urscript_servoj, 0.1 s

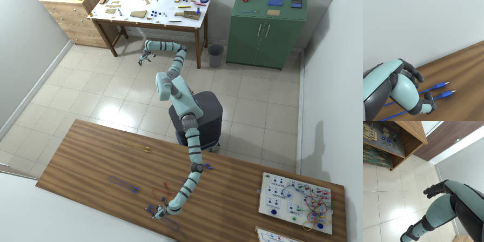R joints -62 56 99 122 132 -89 15, 244 -550 192, -1 -15 -99, 100 -1 -1, 81, tips 13 -10 103, 18 89 104, 3 90 105. L joints 25 74 20 54 116 -68 30, 560 660 53, 43 -55 -72, -79 -62 0, 14, tips 14 -21 90, 14 -58 92, 5 -36 62. Torso joints 119. Base. Camera 236 830 1446, -6 -47 -88, -93 35 -13
servoj([-1.0749, 0.9793, 1.7199, 2.1273, 2.2996, -1.5472, 0.2579]) # right
rq_move(0) # right
set_thumb([0.013, -0.010, 0.103]) # right
set_index([0.018, 0.089, 0.104]) # right
set_middle([0.003, 0.090, 0.105]) # right
servoj([0.4327, 1.2843, 0.3488, 0.9411, 2.0161, -1.1829, 0.5322]) # left
rq_move(212) # left
set_thumb([0.014, -0.021, 0.090]) # left
set_index([0.014, -0.058, 0.092]) # left
set_middle([0.005, -0.036, 0.062]) # left
set_torso([0.119])
set_base([0.000, 0.000, 0.0000])

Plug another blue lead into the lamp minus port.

servoj([0.4365, 1.2568, 0.3354, 0.9422, 1.9860, -1.1464, 0.5228]) # left
set_index([0.014, -0.058, 0.091]) # left
set_middle([0.005, -0.036, 0.061]) # left
set_base([0.000, 0.000, -0.0001])
